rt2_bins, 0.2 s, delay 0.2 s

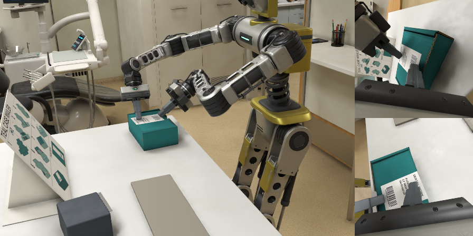R 537 -32 939, 1 58 -82, 100 0 1, 0. L 444 -45 934, 82 13 -56, -55 -10 -83, 0. Base. Camera 700 1446 1502, -19 -91 -36, -97 23 -5

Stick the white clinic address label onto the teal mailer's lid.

0 117 126 127 128 128 128 254 128 128 128 128 128 128 255 128 128 128
